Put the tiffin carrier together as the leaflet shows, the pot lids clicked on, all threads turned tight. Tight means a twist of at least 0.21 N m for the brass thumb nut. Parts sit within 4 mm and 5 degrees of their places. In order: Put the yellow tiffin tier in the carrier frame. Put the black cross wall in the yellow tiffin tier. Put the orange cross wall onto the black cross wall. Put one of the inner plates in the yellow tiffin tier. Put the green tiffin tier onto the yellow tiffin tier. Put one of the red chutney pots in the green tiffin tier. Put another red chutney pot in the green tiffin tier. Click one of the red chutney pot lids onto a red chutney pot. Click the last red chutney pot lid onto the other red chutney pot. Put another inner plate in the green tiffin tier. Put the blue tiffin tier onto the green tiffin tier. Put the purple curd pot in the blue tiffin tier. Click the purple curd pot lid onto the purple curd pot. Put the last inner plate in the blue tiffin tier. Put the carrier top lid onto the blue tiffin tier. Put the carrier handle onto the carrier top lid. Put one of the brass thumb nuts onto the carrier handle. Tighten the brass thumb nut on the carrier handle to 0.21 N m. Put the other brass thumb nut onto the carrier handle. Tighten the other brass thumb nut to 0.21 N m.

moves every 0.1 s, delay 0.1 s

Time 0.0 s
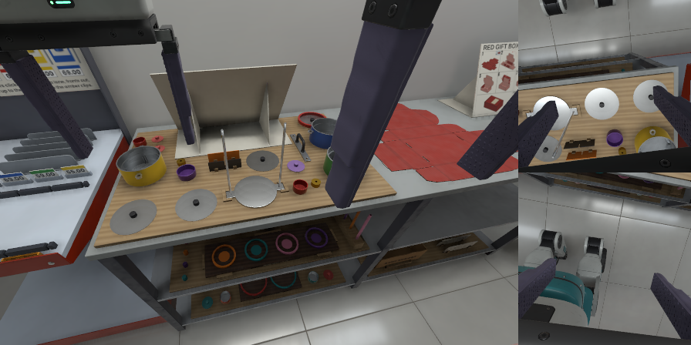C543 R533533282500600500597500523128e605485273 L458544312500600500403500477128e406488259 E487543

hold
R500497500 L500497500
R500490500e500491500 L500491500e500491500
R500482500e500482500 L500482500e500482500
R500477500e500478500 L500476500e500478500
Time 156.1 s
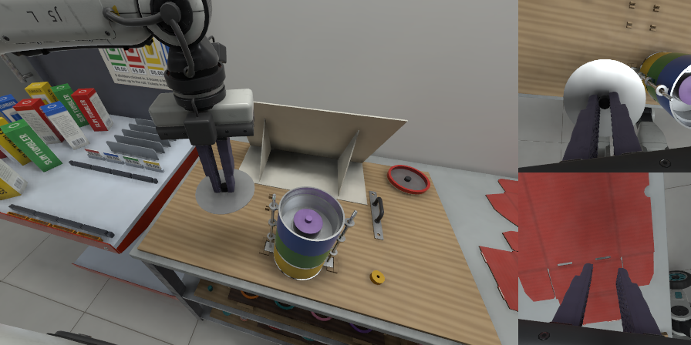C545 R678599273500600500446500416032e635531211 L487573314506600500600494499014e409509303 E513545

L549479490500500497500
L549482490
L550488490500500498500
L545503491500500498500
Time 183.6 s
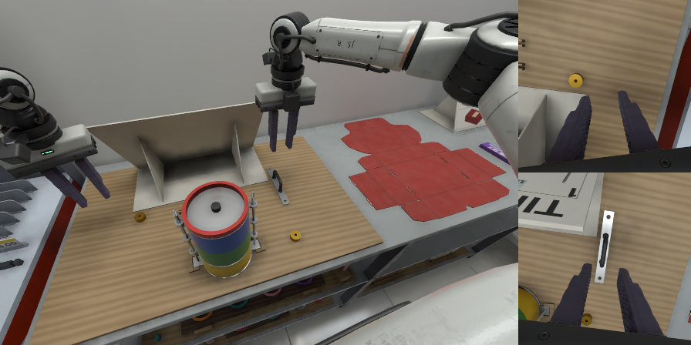C545 R515593365500600500596500528035e575523320 L403600328500600500416500445036e387533254 E479545

R499536500
R499525500
R500512500
R500504500
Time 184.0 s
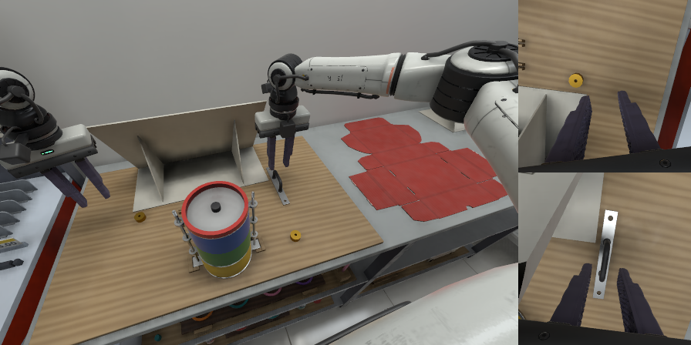C545 R515609365500600500596500528035e575530321 L403600328500600500416500445036e387532254 E479545

hold
hold
R500509500
R501518500
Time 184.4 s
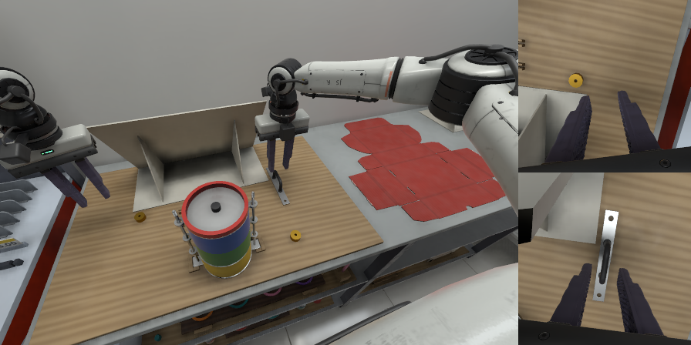C545 R515611365500600500596500528035e575530322 L403600328500600500416500445036e387532254 E479545

R501521500
R500518500
R500515499
R500514500
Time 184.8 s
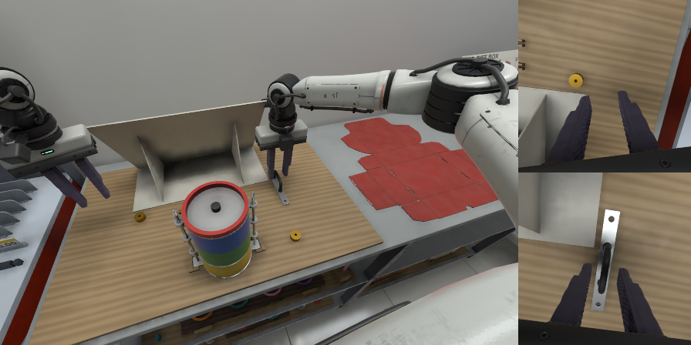C545 R515619365500600500596500528035e574534322 L403600328500600500416500445036e387532254 E479545

R500508500
R500503500
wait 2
R500500500500500500465
hold
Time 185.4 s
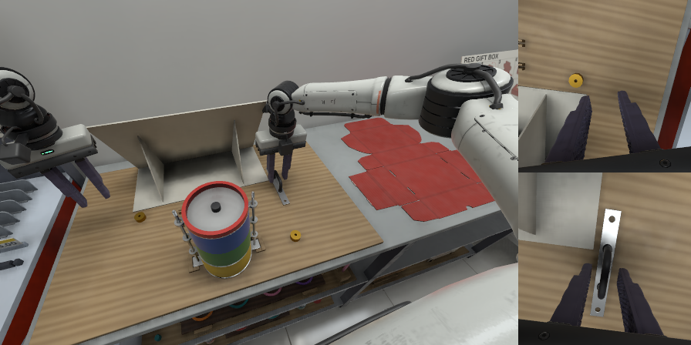C545 R515622365500600500596500528035e574536322 L403600328500600500416500445036e387532254 E479545

hold
hold
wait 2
R500498500
R500491500
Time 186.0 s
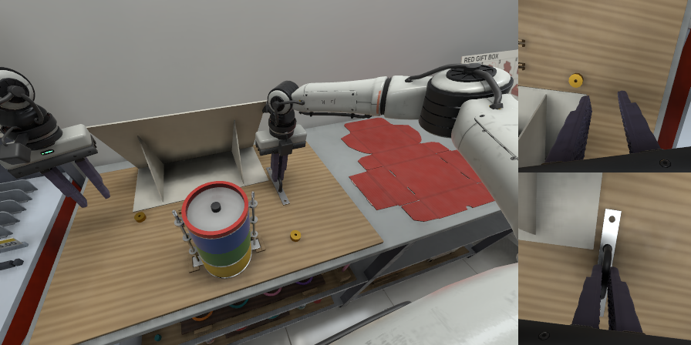C545 R515622365500600500596500528009e574536322 L403600328500600500416500445036e387532254 E479545

R500482500500501501500
R500469500500502500500
R499457499500504500500
R497450497500510500500
